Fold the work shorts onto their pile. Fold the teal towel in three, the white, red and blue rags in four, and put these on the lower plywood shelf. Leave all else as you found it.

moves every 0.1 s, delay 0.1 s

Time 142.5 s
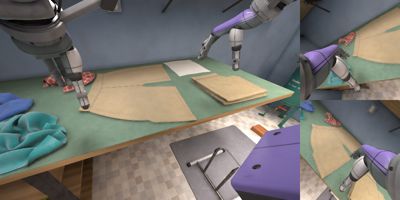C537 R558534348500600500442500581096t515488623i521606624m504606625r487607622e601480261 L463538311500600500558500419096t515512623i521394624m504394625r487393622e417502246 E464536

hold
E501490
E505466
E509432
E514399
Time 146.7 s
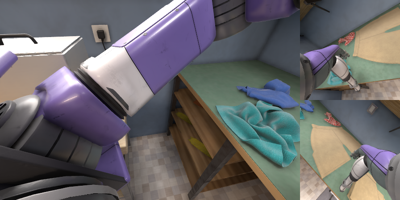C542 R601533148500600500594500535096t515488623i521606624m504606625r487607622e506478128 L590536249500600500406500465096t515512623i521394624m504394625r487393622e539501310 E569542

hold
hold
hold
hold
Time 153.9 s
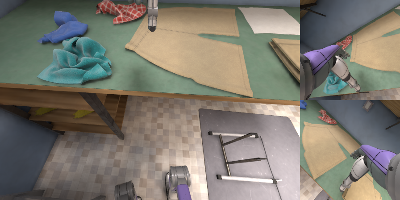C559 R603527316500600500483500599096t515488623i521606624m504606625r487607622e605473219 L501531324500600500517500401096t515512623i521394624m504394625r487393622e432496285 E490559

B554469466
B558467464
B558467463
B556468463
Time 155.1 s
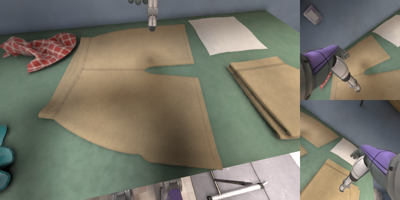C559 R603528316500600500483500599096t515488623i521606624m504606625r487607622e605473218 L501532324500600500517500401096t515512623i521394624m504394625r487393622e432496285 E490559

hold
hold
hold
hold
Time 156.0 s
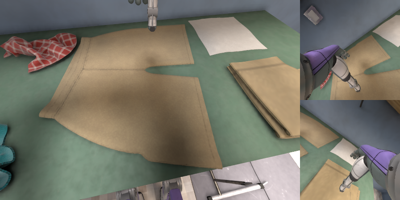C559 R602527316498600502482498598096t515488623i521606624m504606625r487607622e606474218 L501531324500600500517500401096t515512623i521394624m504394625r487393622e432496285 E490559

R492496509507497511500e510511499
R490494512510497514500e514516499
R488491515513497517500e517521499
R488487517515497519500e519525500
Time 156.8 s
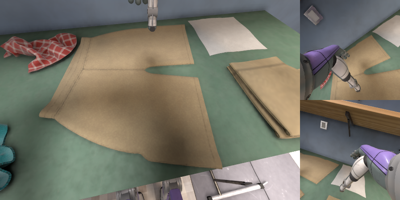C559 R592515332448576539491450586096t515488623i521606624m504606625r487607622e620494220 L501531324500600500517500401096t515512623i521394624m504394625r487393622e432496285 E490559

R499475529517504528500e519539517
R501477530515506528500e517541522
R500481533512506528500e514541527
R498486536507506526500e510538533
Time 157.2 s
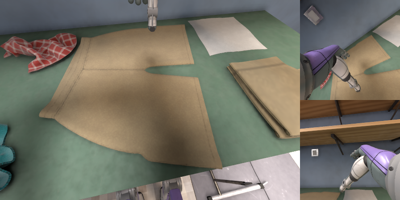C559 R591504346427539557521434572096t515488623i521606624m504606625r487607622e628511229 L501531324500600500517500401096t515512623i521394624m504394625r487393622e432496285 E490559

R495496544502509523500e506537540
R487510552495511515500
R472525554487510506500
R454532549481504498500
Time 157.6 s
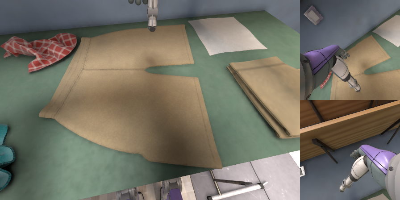C559 R585507367428526565545446571096t515488623i521606624m504606625r487607622e628524249 L501531324500600500517500401096t515512623i521394624m504394625r487393622e432496285 E490559

R441538537478498490500e484521559
R446538523478495481500e483504548
R461537513480497475500e484491537
R475537505482498472500e485492529
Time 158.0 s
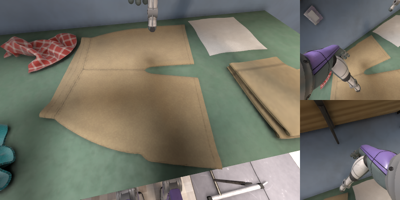C559 R564525378436560549531462587096t515488623i521606624m504606625r487607622e621527270 L501532324500600500517500401096t515512623i521394624m504394625r487393622e432496285 E490559

R483535499483497472500
R486531495483495473500
R489524492485494475500
R491519489486493477500
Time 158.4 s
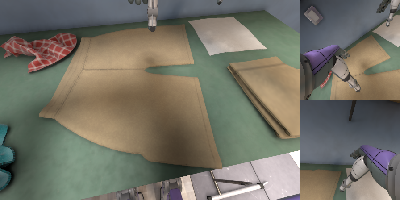C559 R559539376464589527512476596096t515488623i521606624m504606625r487607622e615525280 L501531324500600500517500401096t515512623i521394624m504394625r487393622e432496285 E490559

R493514487487493479500
R495511487488493481500
R496508488490493484500
R497505490492495487500
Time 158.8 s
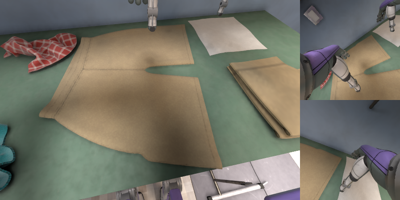C559 R557544370486599509499490600096t515488623i521606624m504606625r487607622e611523285 L501532324500600500517500401096t515512623i521394624m504394625r487393622e432496285 E490559

R499504492493496490500
R499502494495497493500
R499501497498498496500
hold
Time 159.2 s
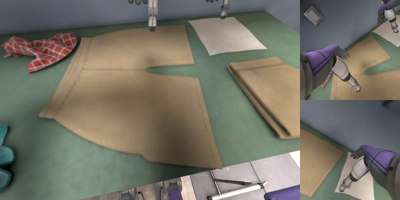C559 R557546367500600500492500600096t515488623i521606624m504606625r487607622e607521289 L501532324500600500517500401096t515512623i521394624m504394625r487393622e432496285 E490559

R500500499
hold
hold
R498501506 L489501506500501500500
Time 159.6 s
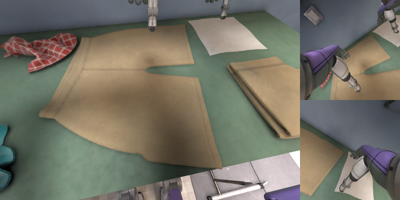C559 R557546366500600500492500600096t515488623i521606624m504606625r487607622e608521289 L501531324500600500517500401096t515512623i521394624m504394625r487393622e432496285 E490559

R496502511499501500500 L477503513
R494503513 L471505517500501500500
R494504513 L470506517500502500500
R495504513501501500500 L470506518500502500500
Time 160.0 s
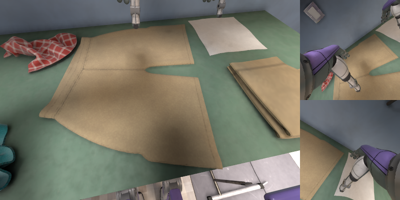C559 R555547371500600499493501600096t515488623i521606624m504606625r487607622e604521292 L491533330500600500515500401096t515512623i521394624m504394625r487393622e423500283 E490559

R494505514 L468508520500502500500
R493506516500501500500 L465509522500502500500
R492507517 L464511523500502500500e478512490
R492508517500501500500 L464513524500503500500e479511489
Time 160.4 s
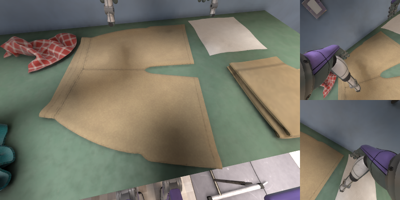C559 R552549378500600499494501600096t515488623i521606624m504606625r487607622e599522297 L476537339500600500512500401096t515512623i521394624m504394625r487393622e414505280 E490559

R493509517r500499500 L464514525501503500500r500502500
R492510518500501500500t500505502i500497501m500498500 L463515527501502500500t500495501i500503501m500502500
R492510518t500502501i500498501r500498500 L464517528500502500500t500498501i500502501r500502500
R492511517501501500500t500505501i500496501m500495500r500495500 L465518528500502500500t500496501i500504501m500505500r500505500
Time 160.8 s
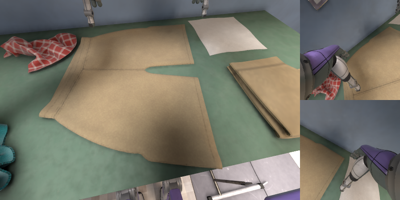C559 R549553385500600499495501600096t515490624i521604625m504605625r488606622e594522300 L463543349500600500508500400096t515509624i521396625m504395625r488395622e408510277 E490559

R492512516t500505500i500492500m500493500r500493500 L467520528501502500500t500493500i500508500m500507500r500508500
R492512516t500506500i500490500m500489500r500489500 L469521526i500510500m500511500r500510500
R493513515500501500500t500507500i500492499m500494500r500494500e484501509 L471522525500501500500t500493500i500508499m500506500r500506500
R493513514t500507500i500497499m500491500r500491500e486501507 L474523524500502500500t500495500i500503499m500509500r500505500e502510502
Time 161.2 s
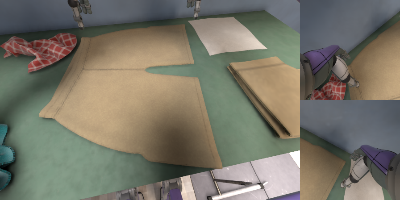C559 R546558392500600499496501600083t515497624i521593626m504596625r488596622e587524304 L449551361500600500506500400082t515502624i521407626m504404625r488404622e406517277 E490559

R494512513t500507500i500496500m500493500r500493500 L477523523t500492500i500504500m500507500r500507500
R495512511t500506500i500495500m500489500r500490500 L480521521t500494500i500505500m500510500r500510500
R495512510t500507500i500492500m500494500r500494500 L481521520501501501500t500493500i500508500r500506500
R494512510t500510500i500495500m500495500r500495500 L483520519t500495500i500505500m500505500r500505500
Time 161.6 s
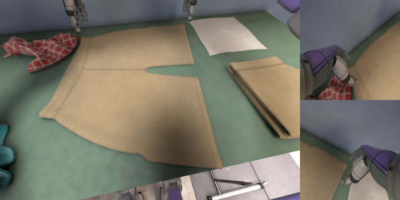C559 R543564397500600499497501600065t515506624i521586625m504585625r488585622e579526308 L438562372500600500503500400065t515494624i521414625m504415625r488414622e408523279 E490559

R495510509501501500500t500505500i500495500m500495500r500495500 L485518517501501500500t500495500i500505500m500505500r500505500
R498506505t500504500i500495500 L491512510t500495500i500505500m500505500r500505500
Rt500504500i500496500m500499500 L497504503500500500500t500495500m500503500
R500500500t501518498i500490499m500496499 Lt500490500i500505500m500502500
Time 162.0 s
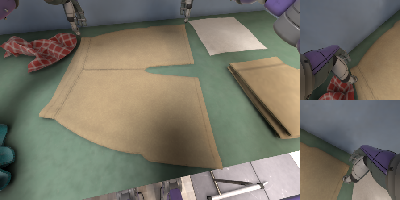C559 R542567400500600500498500600053t515513624i521580625m504580625r488580622e577527309 L434567376500600500502500400053t515488624i521420625m504420625r488419622e410526281 E490559

Rt500502500i500499500m500499500 Lt500499500i500501500
R500502500 L500501500t500501500
R500506500 L501505498
R498511499 L502510495t500501500
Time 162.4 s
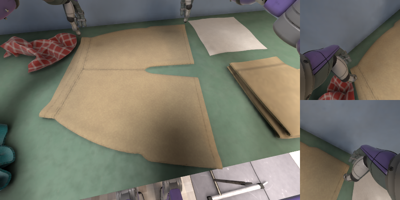C559 R542568400500600500498500600048t515516624i521579625m504579625r488580622e577528309 L434568376500600500502500400050t515486624i521421625m504421625r488420622e410526281 E490559

R497513499 L503514494
R498513499t500499500 L503514495
R498514499 L503513494m500499500
R498513499 L502512494
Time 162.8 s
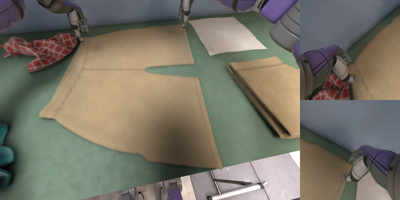C559 R541574399500600500498500600049t515515624i521579625m504579625r488580622e577531308 L435574373500600500503500400050t515486624i521421625m504421625r488420622e408529279 E490559

R498507500500499499500 L501507497
L501503499
R500501500
hold
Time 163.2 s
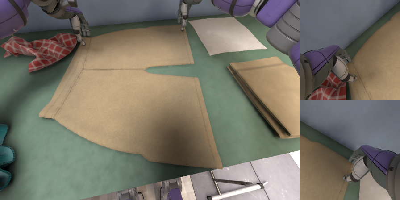C559 R541576399501600500497500600050t515514624i521579625m504579625r488580622e576531309 L436576373500600500502500400050t515486624i521421625m504420625r488420622e407530279 E490559

hold
R500501500 L500501500
R500503500 L500502500
R500504500 L500503500
R500504500 L500504500
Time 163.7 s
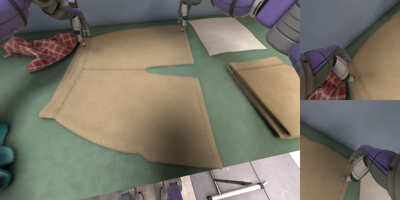C559 R541577399501600500497500600050t515514624i521579625m504579625r488580622e577532309 L436576373500600500502500400050t515486624i521421625m504420625r488420622e407530279 E490559

R500503500 L500504500
R500503500 L500503500
R500503500 L500503500
R500503500 L500503500
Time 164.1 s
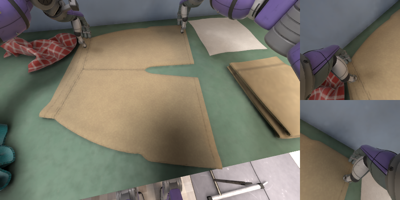C559 R541578399501600500497500600050t515514624i521579625m504579625r488580622e577533308 L436578372500600500502500400050t515486624i521421625m504420625r488420622e407531279 E490559

R500503500 L500503500
R500503500 L500503500
R500504500 L500503500
R500504500 L500503500
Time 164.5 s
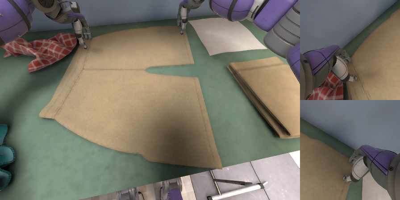C559 R541580399501600500497500600050t515514624i521579625m504579625r488580622e577533308 L436579372500600500502500400050t515486624i521421625m504420625r488420622e407532279 E490559

R500504500 L500504500
R500504500 L500504500
R500504500 L500505500
R500505500
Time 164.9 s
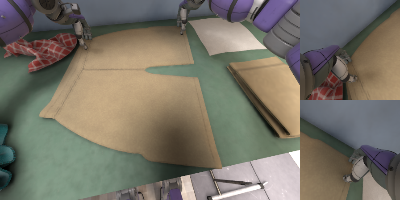C559 R541580400500600500497500600050t515514624i521579625m504579625r488580622e577534309 L436580373500600500502500400050t515486624i521421625m504420625r488420622e407532279 E490559

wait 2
Rt500505500i500498500m500499500r500495500 Lt500499500r500505500
R500505499t501516498i500491499m500496499r500493500 L500505499t501487499i500507500m500503500r500506500
R500505497t502530493i500484497m500492498 L500505498t502472495i500515498m500508499
R500505497t504541486i500476494m500487497r500496500 L500505497t504459487i500524495m500513497r500503500
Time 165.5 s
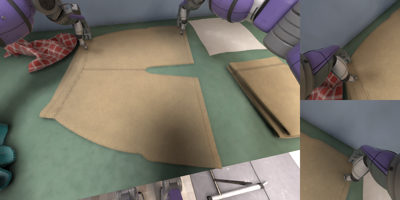C559 R541580399500600500497500600032t516526623i521571624m504575624r488574622e577534308 L436580372500600501502501400038t516477624i521426625m504423625r488425622e407532279 E490559

R501504498t504534486i500479494m500487497r500495500 L500505497t504463485i500523493m500515496r500505500
R501503497t502515494i500488497m500489498r500493500 L499504496t502481492i499516496m500512498r500508500
R501503496t500503500i499493499m500494500r500492500 L499503496t500497500i499508498m500507500r500509500
R501503497t499497503i499495500m500498502r500493500 L499503496t499503503i500505500m500502502r500508500
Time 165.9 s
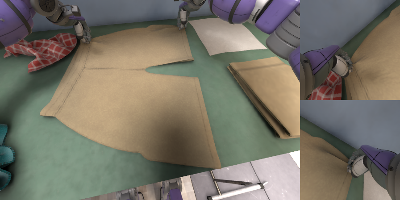C559 R541581398501600501497499600000t518548617i521561623m504563622r488567622e579534308 L436580371500600501502501400000t518452617i520439623m504436623r488433622e406532278 E490559

R501504497t499495503i499496500r500494500 L499504496t499505503m500502501r500506500
R501505496t499493504i500497501r500495500 L499505496t499507504i500504500m500501501r500505500
R501505496m500499501r500496500 L500505496m500502501r500504500
R501506496t499495502i500499500r500497500 L500505496t499505503
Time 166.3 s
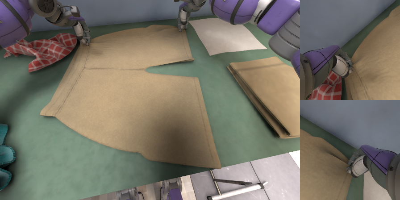C559 R541580397500600501497499600004t516542621i521561624m504562623r488561622e580534307 L436580370500600501502501400004t517457620i521440624m504437624r488439622e405532277 E490559

R501506496t500504499i500494498m500497500r500498500 L499506496t500496499i500506498m500504499r500502500
R501506496t501510497i500491497m500496499r500498500 L499506496t501489496i500509498m500506499r500502500
R501505496t502519492i500486495m500493498 L499505495t502479490i499514495m500509497
R501505496t503525486i499482493m500491497 L499505495t503474486i499518493m501510497r500502500
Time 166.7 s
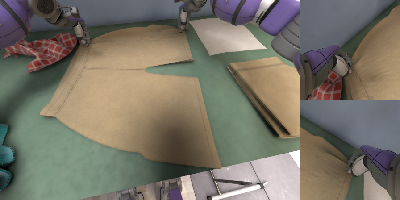C559 R541581396500600501497499600000t516544621i521558623m504559623r488558622e581534307 L436580369500600501502501400000t516455620i521442624m504440624r488442622e404532276 E490559

R500505496t504526485i499481492m500491497r500499500 L499505495t504474485i499520491m501510496r500502500
R500505496i499480492r500498500 L499505496r500502500
R501505496t504527484i499479491m501493497 L500505496t504474485i498522491m500509497r500502500
R500505496i498478491m501492497r500498500 L501505496499500500500m500508497r500502500
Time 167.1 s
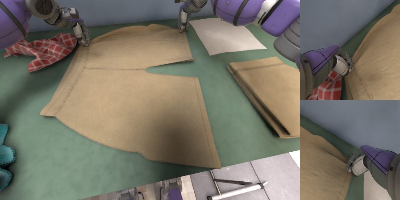C559 R541580395500600501497499600000t517546620i524558624m504556623r488556622e582534306 L436580368500600501503501400000t517454620i523441624m505444623r488444622e403533275 E490559

Rr500498500 L500505496t503474484i497523490r500502500
Rt504526484i494482492m500491496r500498500 Lt504473484i498524490m500508497r500502500
Rt504527484i495481491m500491496r500498500
R502505499i497480491 Lt504472484i498524489
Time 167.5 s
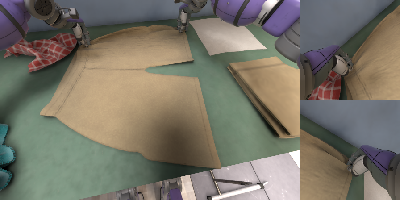C559 R540580394500600501497499600000t513547620i519557624m503556623r488554622e583535306 L436580367500600501502501400000t516448618i522444625m504448622r488447622e403533275 E490559

Ri500478490 Li498523489m501507497r500502500
Rm501490496r500499500
Rt506527484 Lr500502500
hold
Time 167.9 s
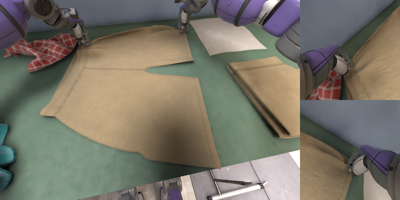C559 R541580394500600501497499600000t514547620i523555624m503555624r488552622e583534306 L436580367500600501502501400000t516448619i521444625m504448623r488449622e403533275 E490559

Rm502490496r500499500 Lt504477486i498524489
Rt506528484
Lm500508497
Lt504476485r500501500
R500503499t506528483i496478490m501489495r500499500 L500504499i497524488
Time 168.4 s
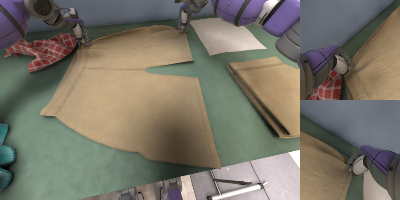C559 R541580394500600501497499600000t515547621i523556625m504556624r488552622e583534306 L436580367500600501503501400000t516448619i522445625m503448623r488450622e403533275 E490559

R500499497 L500501498i497524488m501508496
R500495496m500488495 L499497497
R500491496t506529482i496478489 L499493496
R500487495r500499500 L499490496t505475484
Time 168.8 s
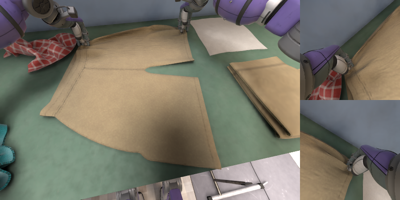C559 R541578392501600500497500600000t514547621i523555625m503555625r488551622e584533305 L436578366500600500502500400000t515448619i522445625m503449623r488450622e402532274 E490559

R499485494t506530482i496477489 L499488496r500501500
R500485494 L499488496
R500485495 L499488496
R500486495m502488494r500499500 L500488496
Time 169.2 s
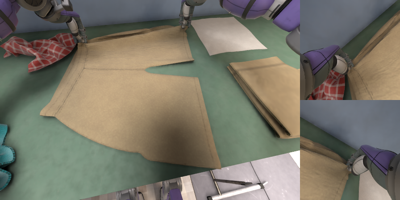C559 R541572390501600500497500600000t514547621i523555625m503555625r488550622e586531305 L436573364500600500502500400000t515448619i522445625m503449623r488451622e401530273 E490559

R499487495 L500489496
R500488495i497476488 L499490497
R500489496 L499491497
R500492497 L500494498
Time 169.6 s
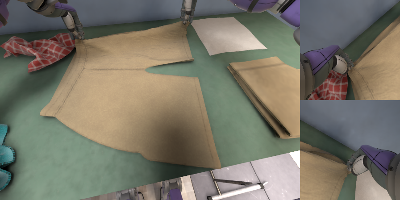C559 R541567388501600500497500600000t514547621i522555625m504555625r488549622e587529304 L435569363500600500503500400000t515448619i522445625m503449623r488451622e400528272 E490559

hold
R500500500 L500500500
hold
hold
hold
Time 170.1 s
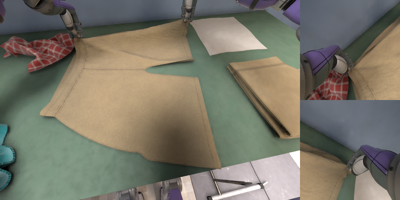C559 R541566388501600500497500600000t514547621i521555625m504555625r488549622e587529304 L435568363500600500503500400000t515448619i522445625m503449623r488451622e400528272 E490559

R500494496 L500497498
R500488493 L500494495
R500484491 L500492494
R499485490 L500492494
R499485490e505491497 L499492494
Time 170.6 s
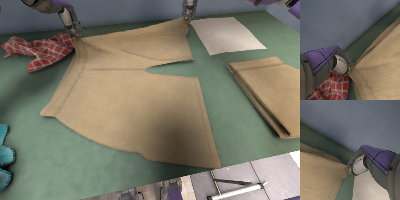C559 R541562385501600500497500600000t514547621i521555625m504555625r488549622e588527304 L436566361500600500503500400000t515448619i522445625m503449623r488451622e399527271 E490559

R500485489e505490497 L499492493
R500483488 L500492492
R499484487 L500492492
R499483487 L500492492
